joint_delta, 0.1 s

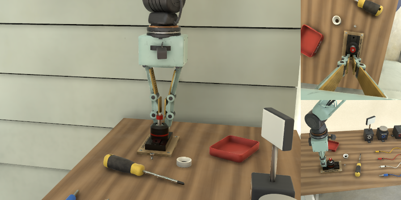R joints 30 50 90 0 40 -29, 777 -426 904, 0 0 -100, 1 100 0, 9. Torso joints 161. Camera -237 -620 1234, 94 21 -25, 22 -98 0

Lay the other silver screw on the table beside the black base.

R500497498499504501498
